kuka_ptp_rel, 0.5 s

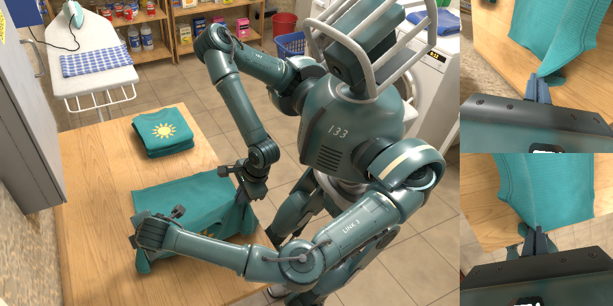R joints 126 4 -119 121 -75 68 104, 325 -41 158, 18 -24 -95, -4 -97 24, 2. L joints 79 12 -78 55 -77 65 -136, 601 -42 147, 6 -61 -79, -11 78 -61, 3. Torso joints 383. Base. Camera 622 536 928, -31 -67 -68, -91 42 0

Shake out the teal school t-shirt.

R: PTP_REL {A1 -2.76, A2 -5.29, A3 0.81, A4 -4.89, A5 0.51, A6 -0.06, A7 1.43}
R: GRIP(0.0)
L: PTP_REL {A1 -1.05, A2 3.25, A3 -0.27, A4 2.06, A5 -0.17, A6 0.67, A7 -1.74}
L: GRIP(4.8)
SET_base({forward 0.0, left 0.3, turn_left 0.01})
